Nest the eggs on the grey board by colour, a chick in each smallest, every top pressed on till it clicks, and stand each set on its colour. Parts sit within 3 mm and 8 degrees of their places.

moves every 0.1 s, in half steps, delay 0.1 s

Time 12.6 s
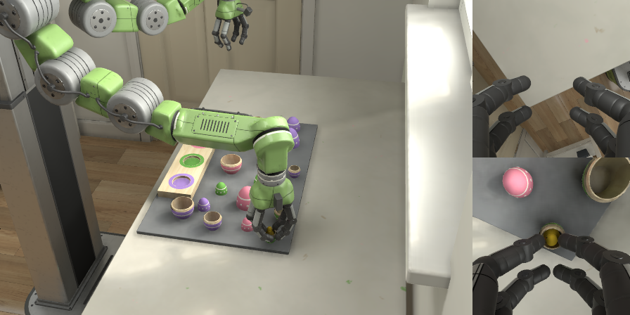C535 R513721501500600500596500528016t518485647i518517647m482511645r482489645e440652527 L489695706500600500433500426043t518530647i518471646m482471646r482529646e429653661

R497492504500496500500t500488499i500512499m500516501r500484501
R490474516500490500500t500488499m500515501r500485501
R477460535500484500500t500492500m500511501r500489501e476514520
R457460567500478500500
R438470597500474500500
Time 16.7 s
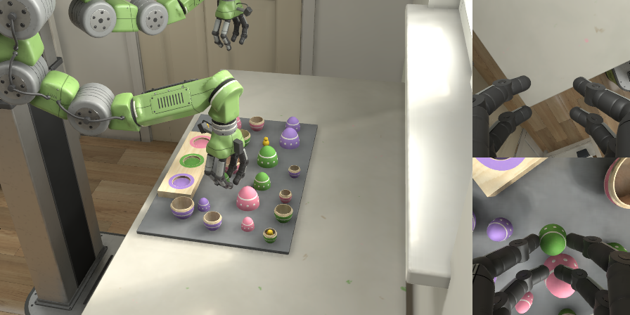C535 R489714543500600501567499574025t518482647i518522647m482510644r482490644e415663546 L488695706500600500433500426043t518530647i518471646m482471646r482529646e429653661

R557478412500488500500
R565488404499488498500
R566494402497490499500
R564498402497490499500
R561500406499490498500
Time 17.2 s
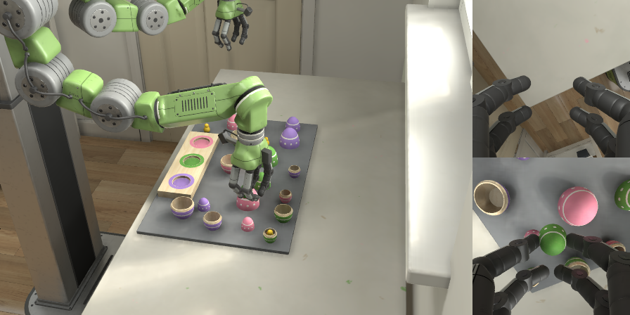C535 R508710517499600501558500581025t518482647i518522647m482510644r482490644e434656535 L489695706500600500433500426043t518530647i518471646m482471646r482529646e429653661

R557502415499490498500
R542506435498490496500
R526510458498490496500
R513508480
R504502494
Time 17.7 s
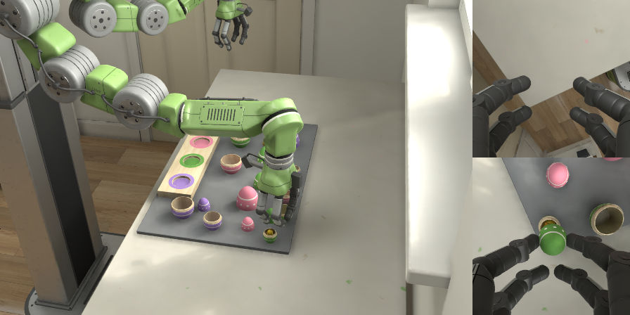C535 R518712502499600501552500586025t518482647i518522647m482510644r482490644e445649526 L489695706500600500433500426043t518530647i518471646m482471646r482529646e429653661

hold
hold
R490518503
R485538505
R487536504
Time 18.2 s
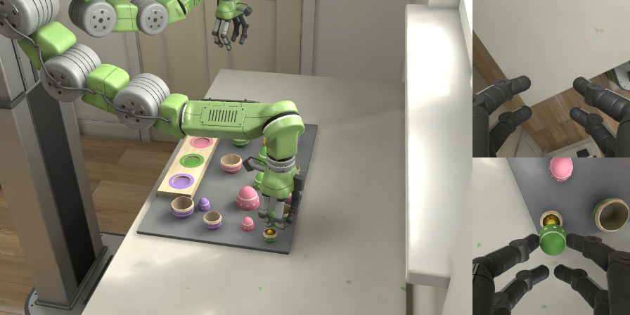C535 R517715502500600500552500586025t518482647i518522647m482510644r482490644e443651527 L489695706500600500433500426043t518530647i518471646m482471646r482529646e429653661

R495520503
R496516500
R497518499
R497514499
R496510502
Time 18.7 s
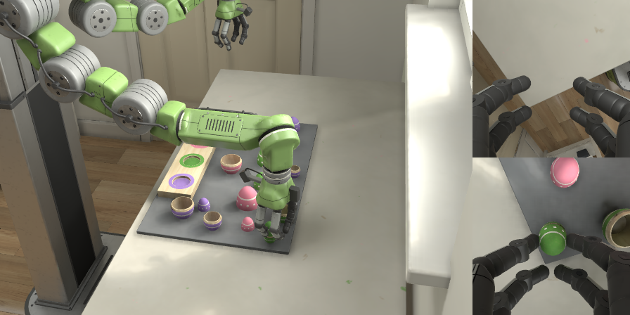C535 R516722502500600500552500586025t518482647i518522647m482510644r482490644e443653527 L489695706500600500433500426043t518530647i518471646m482471646r482529646e429653661

R496506502
hold
hold
hold
R496508500t500513495i500480493m500492497r500508497
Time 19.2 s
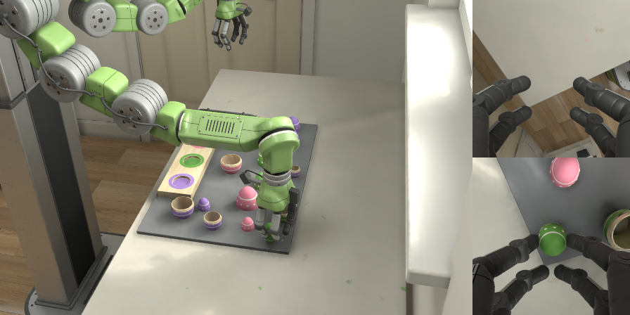C535 R516722502500600500552500586025t518482647i518522647m482510644r482490644e443653527 L488695706500600500433500426043t518530647i518471646m482471646r482529646e429653661

R494512501t500522490i500468486m500481490r500519490
R494514501t500528486i500460479m500473484r500527484
R494518501m500477486r500523486
R492520502
R492522502i500461480
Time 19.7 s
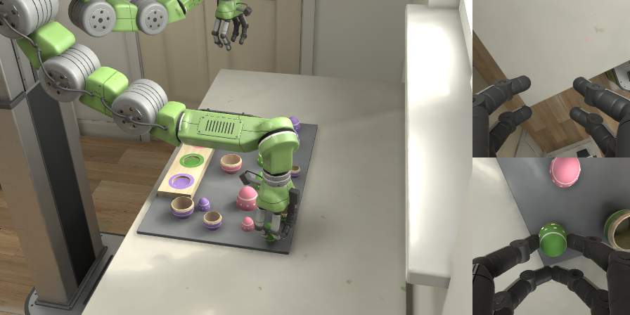C535 R516722502501600500551500586023t518483646i518522646m482505642r482495642e443653527 L488695706501600500433500426043t518530647i518471646m482471646r482529646e429653661

R492522502
hold
hold
R496492500500498500500t500522490i500467486m500484492r500516492
R502464504500494500500t500519492i500472489m500489494r500511494
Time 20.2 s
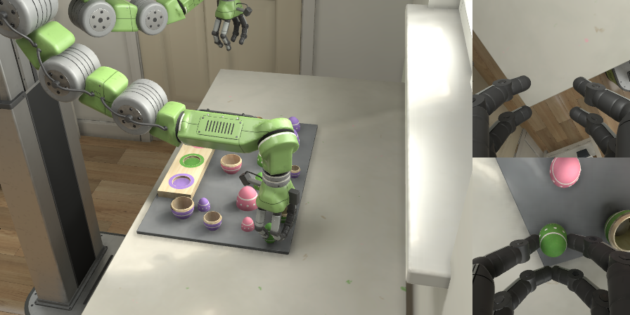C535 R516722502500600500551500586023t518483646i518522646m482505642r482495642e443653527 L488695706500600500433500426043t518530647i518471646m482471646r482529646e429653661

R512442516500488500500t500516494i500476492m500492497r500508497
R520434537500482500500t500514495i500478493m500495498r500505498
R532452562500478500500t500513496i500480494m500497499r500503499
R542472577500478500500t500512496i500482494m500498499r500502499
R539488572500478500500t500511496i500483494m500499499r500502499
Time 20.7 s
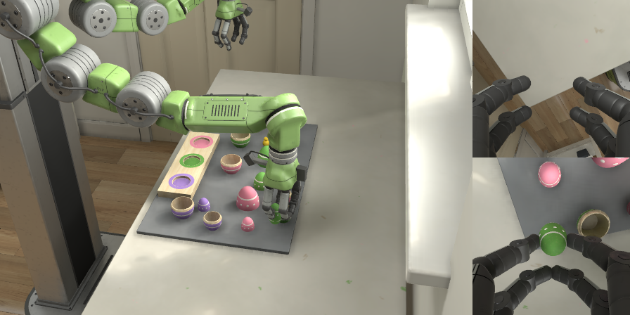C535 R522710512500600500538500592024t518482647i518522647m482506643r482494643e448647532 L488695706501600500433500426043t518530647i518471646m482471646r482529646e429653661

R529496550500480500500i500484495r500501500
R514500524500488500500m500499500
R502500508t500510496i500485495m500499500r500501500
Rr500500499
hold
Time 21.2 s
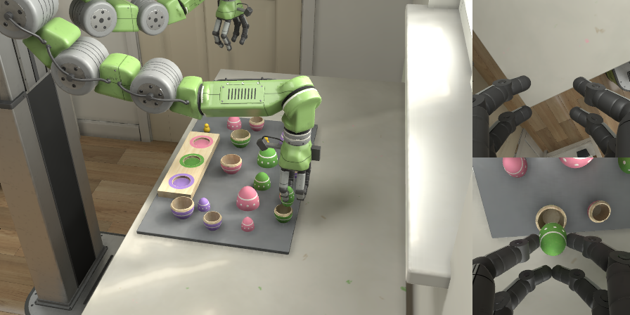C535 R527710522500600500528500596024t518482647i518522647m482507643r482493643e451645535 L489695706500600500433500426043t518530647i518471646m482471646r482529646e429653661

hold
Rm500500499
R493506499t500509497i500487496m500501500r500499501
R485520501m500502501e487522502
R485532501t500508497i500488496r500498501e486526502
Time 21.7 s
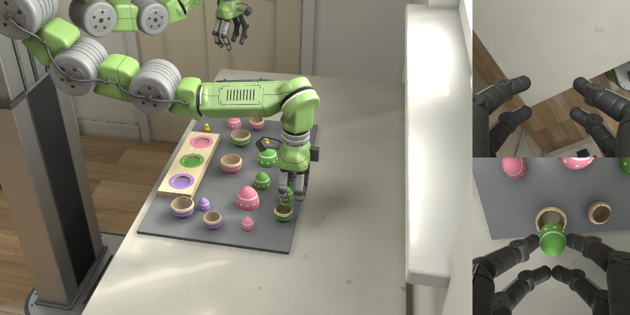C535 R526712522500600500528500596024t518482647i518522647m482508643r482492643e450647535 L489695706500600500433500426043t518530647i518471646m482471646r482529646e429653661

R491536500m500502501
R495532498i500489497
R497526499
R497516499t500508498
R497506499t500507498r500499501
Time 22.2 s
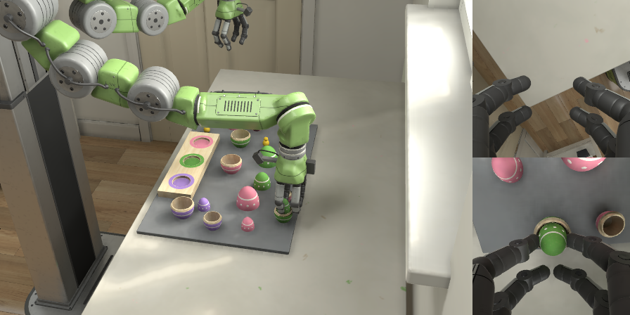C535 R525720522500600500528500596025t518482647i518523647m482510644r482491644e450650536 L489695706500600500433500426043t518530647i518471646m482471646r482529646e429653661

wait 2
L497498499
hold
Rt500504499i500494499
R497498499500498500500t500501500i500499500
R497498499500496500500t500499500i500501500m500501500r500499500
